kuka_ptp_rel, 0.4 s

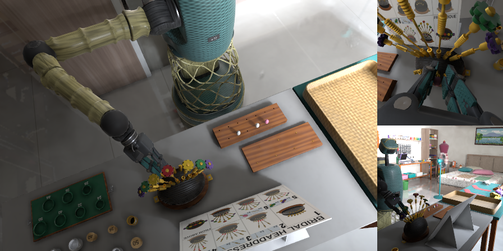R joints 150 76 36 113 -81 -48 42, 739 -434 148, 60 30 -74, -2 -92 -38, 21. Torso joints 430. Base. Camera 1040 -317 1001, -44 4 -90, 35 93 -13

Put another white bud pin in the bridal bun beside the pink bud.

PTP_REL {A1 1.63, A2 1.22, A3 0.12, A4 0.45, A5 0.21, A6 -1.90, A7 -0.37}
GRIP(29.4)
